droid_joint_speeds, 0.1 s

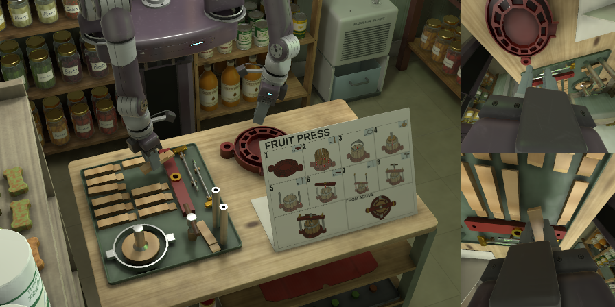R joints -2 33 42 92 39 15 35, 405 -141 942, 1 16 -99, -95 -32 -6, 23. L joints 5 30 17 104 29 33 32, 441 164 1061, 0 -27 -96, 89 -44 12, 24. Torso joints 858. Base. Camera 1648 -334 2173, -68 23 -69, 32 95 1

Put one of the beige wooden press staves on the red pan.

[-0.03, -0.32, 0.40, -0.30, 1.13, 0.62, -0.46, 1.00, 0.03, 0.04, 0.01, 0.08, 0.81, 0.16, 1.18, 0.74, 0.000, 0.000, 0.000, 0.00]
